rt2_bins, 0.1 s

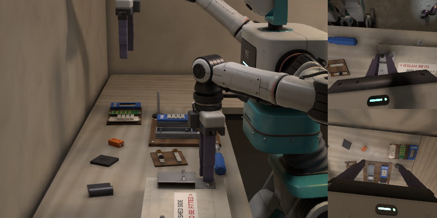R 500 -160 268, 0 0 -100, -13 -99 0, 128. L 306 332 52, 0 0 -100, -13 99 0, 23. Base. Camera 471 1493 560, -5 -96 -28, -100 5 0

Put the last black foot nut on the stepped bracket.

0 128 128 128 128 128 128 0 128 128 135 128 128 130 209 128 128 128
